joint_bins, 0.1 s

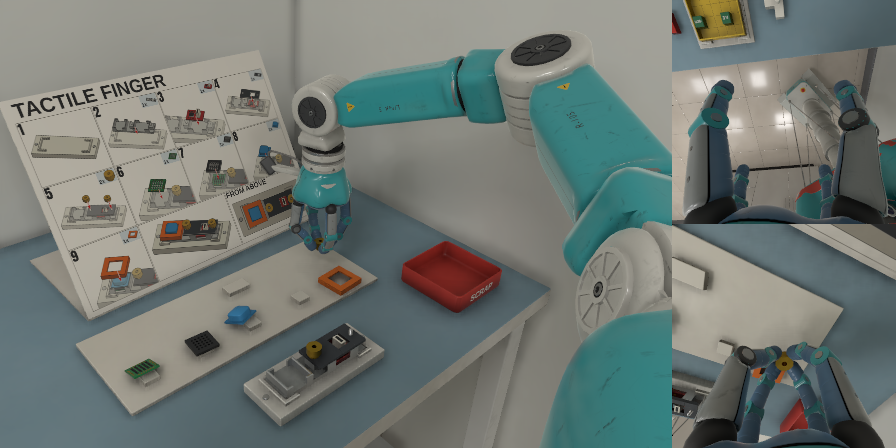R joints 15 99 -36 72 -73 72 -50, 318 -715 54, 0 0 -100, -87 -50 0, 12, tips 0 -13 123, 13 0 123, 0 13 123, -12 0 123. L joints 106 18 -66 74 -77 100 -9, 416 -50 260, 0 0 -100, 0 -100 0, 126, tips 0 73 123, 73 0 123, 0 -73 123, -73 0 123. Torso joints 472. Camera 208 36 536, 10 -85 -51, -99 -14 4

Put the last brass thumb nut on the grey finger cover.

119 138 129 144 135 118 96 1 128 128 128 128 128 128 128 128 128 128 128 128 128 128 128 128 128 128 128 255 128 128 128 128 128 128 128 128 128 128 128 128 128
